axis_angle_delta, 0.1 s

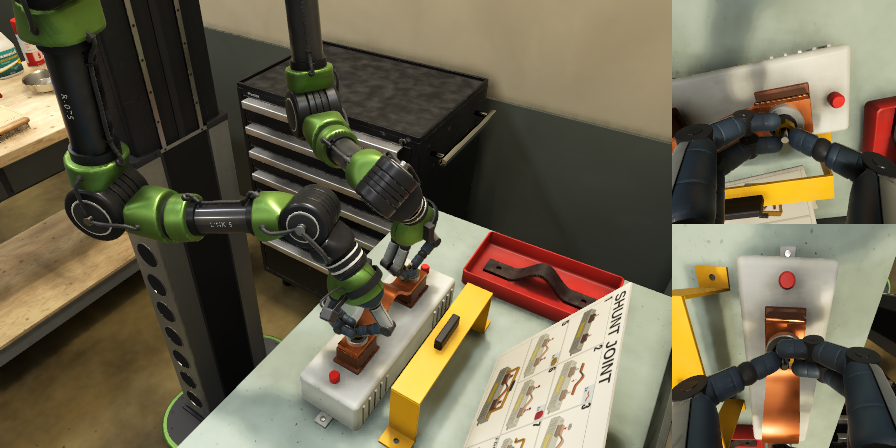R 429 -105 989, 1 0 -100, -99 -13 -1, 2, tips 0 -11 126, 12 2 127, -12 13 130. L 429 77 988, 1 0 -100, 28 96 0, 4, tips 0 12 126, 12 -11 131, -12 -8 130. Base. Camera 755 -584 1683, -47 63 -62, 81 58 -2

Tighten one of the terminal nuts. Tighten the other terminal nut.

right position: 0.8 0.1 -0.6; rotation: 0.09 0.73 -0.68 0.7; gripper: 0.0; thumb: 0.0 0.8 -0.4; index: 0.0 -0.3 -0.1; middle: 0.0 -1.2 -0.6
left position: 0.2 0.8 -0.6; rotation: 0.10 0.07 -0.99 0.5; gripper: 0.0; thumb: 0.0 -0.8 -0.3; index: 0.0 1.2 -0.6; middle: 0.0 1.0 -0.6
base: 0.0 0.0 0.0
